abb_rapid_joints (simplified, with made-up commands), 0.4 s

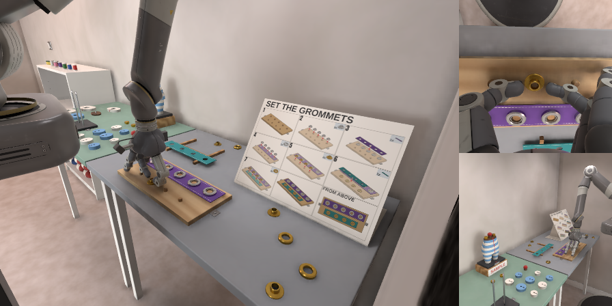R joints 12 48 34 139 -101 25 4, 359 132 27, -1 4 -100, -10 99 4, 34, tips 0 -31 158, 30 114 166, 0 27 160, -30 112 168. Torso joints 863. Camera 108 -553 435, 59 70 -41, 77 -64 1
MoveAbsJ [12.2,48.1,33.6,138.9,-100.9,25.3,4.1], v10, fine, tool0;
g_MoveTo 34.3;
Set_thumb [0.0,-30.8,157.7];
Set_index [30.3,113.6,166.3];
Set_middle [0.0,26.8,160.3];
Set_ring [-30.3,111.7,167.7];
Set_torso [862.7];

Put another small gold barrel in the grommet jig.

MoveAbsJ [13.9,46.8,38.3,132.2,-81.2,30.0,-16.0], v150, fine, tool0;
g_MoveTo 36.8;
Set_thumb [0.0,-31.2,157.7];
Set_index [30.3,123.3,157.9];
Set_middle [0.0,28.7,160.2];
Set_ring [-30.3,122.0,159.1];
